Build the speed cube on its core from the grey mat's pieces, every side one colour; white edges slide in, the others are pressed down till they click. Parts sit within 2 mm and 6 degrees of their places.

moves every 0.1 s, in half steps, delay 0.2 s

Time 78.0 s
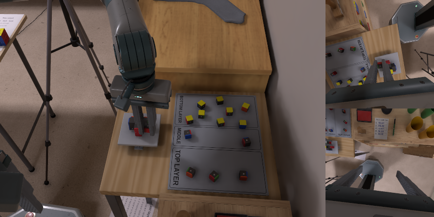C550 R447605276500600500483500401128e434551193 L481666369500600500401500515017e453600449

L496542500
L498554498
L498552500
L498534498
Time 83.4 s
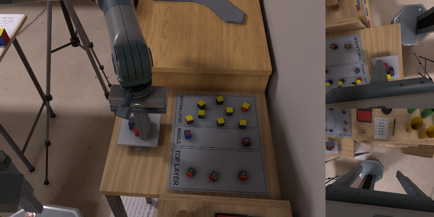C550 R447605276500600500483500401128e434551193 L479673370500600500400500509000e450603450

L500504514
L499506508
L498508504
L498510502
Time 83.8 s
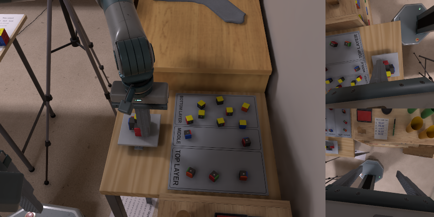C550 R447605276500600500483500401128e434551193 L480673373500600500400500509000e449603452

L498512500
L498512500
hold
hold
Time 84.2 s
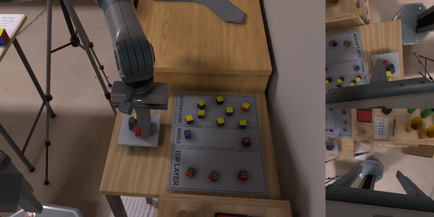C550 R446605276500600500483500401128e434551193 L480674373500600500400500509000e449603452

L498496500
L498476500
L498448500
L498422500
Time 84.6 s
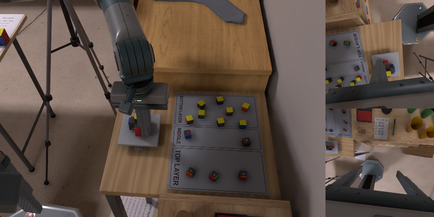C550 R446605276500600500483500401128e434551193 L480674373500600500400500509000e449603452

L496416498
L500426500
L516452500500496500500
L541482503500490500526e516486486
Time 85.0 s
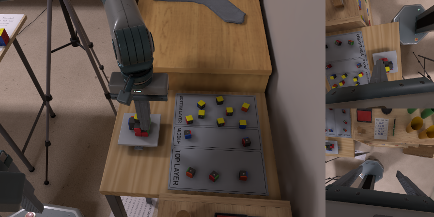C550 R447605276500600500483500401128e434551193 L480665373500600500400500509000e450599453

L575518505500480500500
L603548506500472500500
L620572508500468500500
L618584508500468500500
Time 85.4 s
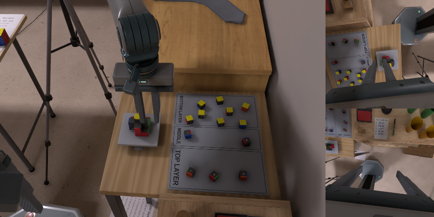C550 R447605276500600500483500401128e434551193 L487661374500600500400500502026e453598450

L598576508500474498500
L569558506502482498500
L541534503
hold
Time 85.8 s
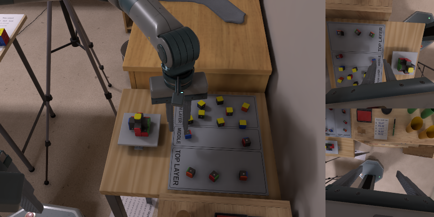C550 R447605276500600500483500401128e434551193 L505673375499600500401499486026e456603444

hold
hold
hold
L498510500
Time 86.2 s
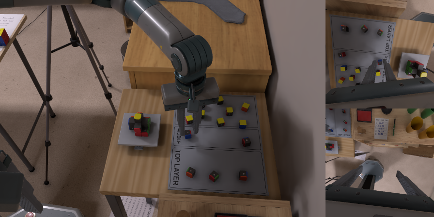C550 R447605276500600500483500401128e434551193 L508676375499600500401499484026e457604442

L498520500
L496530500
L496532500
L498530498
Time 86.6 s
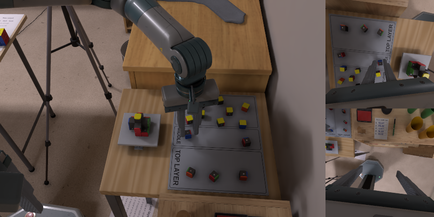C550 R447605276500600500483500401128e434551193 L508679375500600500401500484026e456604442

L498522498
L498514498
L498508500
hold
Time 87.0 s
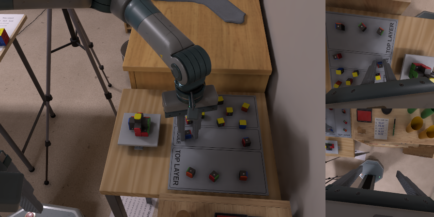C550 R447605276500600500483500401128e434551193 L508683375500600500401500484026e456607442

hold
hold
L498498500500500500486
hold
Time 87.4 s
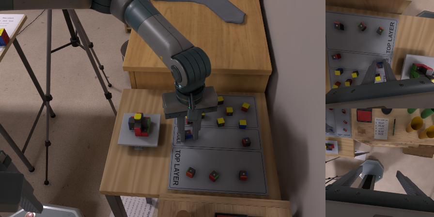C550 R447605276500600500483500401128e434551193 L508684375500600500401500484026e456607442

hold
hold
L498498498500500500492
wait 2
L490482499500508498500
L478464501500522498500
L458432501500546500500e497460527
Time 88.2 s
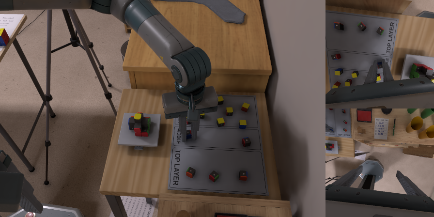C550 R447605276500600500483500401128e434551193 L508684375500600500401500484017e456607442

L436404500500570500500
L415388500500594500500
L399390500500610502500
L392414503500622502500
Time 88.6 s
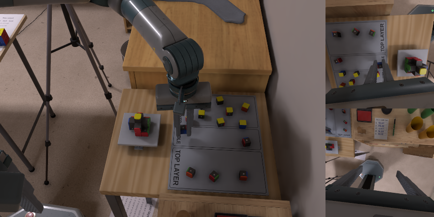C550 R447605276500600500483500401128e434551193 L504676375501600500400501503017e455602445

L388442504500626502500
L385470502500628502500
L387486502500628502500e479482527
L391494501500622502500e481486525
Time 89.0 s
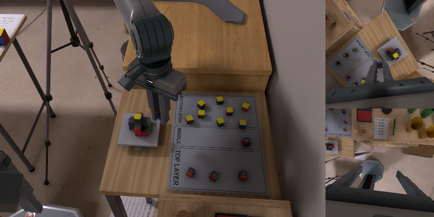C550 R447605276500600500483500401128e434551193 L486661376501600500426501567017e450594454

L399496500500614502500e484488520
L415498500500594502500e488494514
L436498500500572502500e491498509
L460500499500544502500e497498504
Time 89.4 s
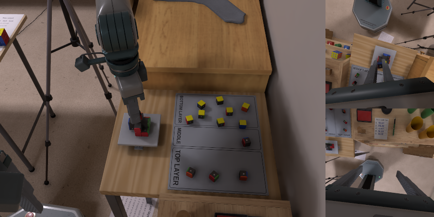C550 R447605276500600500483500401128e434551193 L469660376501600500483500598017e447592458

L478500501500524500500
L490508499
L496522498
L496550498
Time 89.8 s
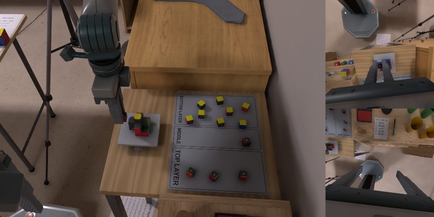C550 R447605276500600500483500401128e434551193 L463660376500600500508500600017e446591459

L498572498
L498576500
L498562500
L498540500
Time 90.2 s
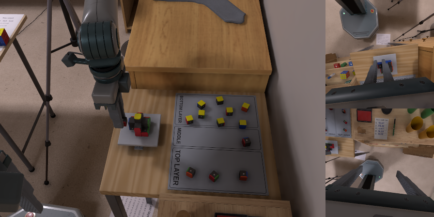C550 R447605276500600500483500401128e434551193 L463668376500600500509500600017e445596458

hold
hold
hold
hold
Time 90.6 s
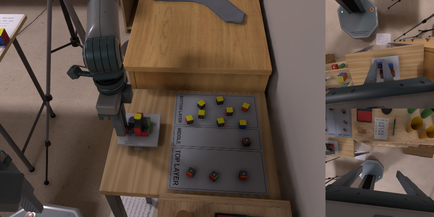C550 R447605276500600500483500401128e434551193 L463675376500600500509500600017e445599458

L500504500
L502510502
L500512504
L501508506
L499506506
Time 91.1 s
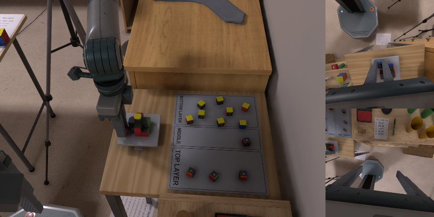C550 R447605276500600500483500401128e434551193 L463676376500600500509500600017e444599458

hold
hold
L498500500
hold
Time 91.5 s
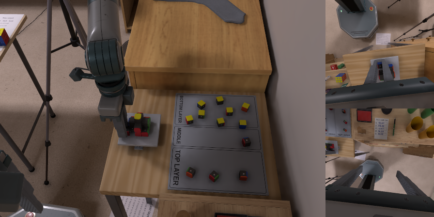C550 R447605276500600500483500401128e434551193 L463677377500600500509500600017e444599459

L498500498500500500510
L498500498500500500507
hold
L498498500
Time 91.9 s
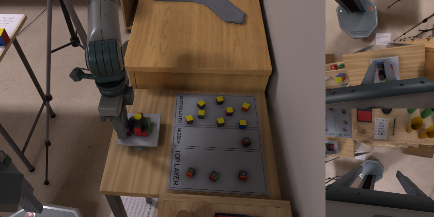C550 R447605276500600500483500401128e434551193 L463677377500600500509500600026e444599459

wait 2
L488498499
L478498501
L472498501
L476498501
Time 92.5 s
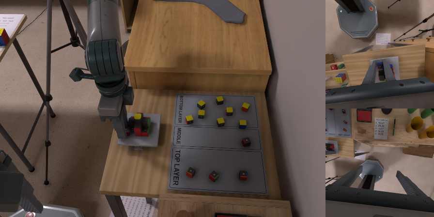C550 R447605276500600500483500401128e434551193 L463677377500600500509500600024e443600459

L484498500
hold
hold
hold
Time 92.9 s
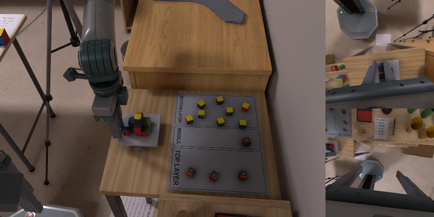C550 R447605276500600500483500401128e434551193 L460677377500600500509500600024e442600460

L498498500500500500476
hold
hold
hold
L502498498
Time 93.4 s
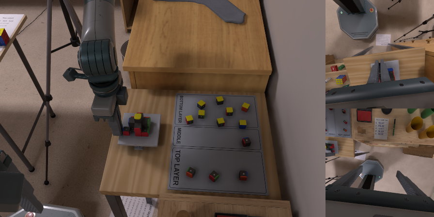C550 R447605276500600500483500401128e434551193 L459677377500600500509500600000e442600460

L508498497
L514498496
L518498498
L518498498
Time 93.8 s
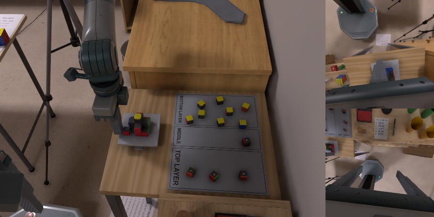C550 R447605276500600500483500401128e434551193 L461677377500600500509500600000e443600459

L516498498
L512498499
L508498499
hold
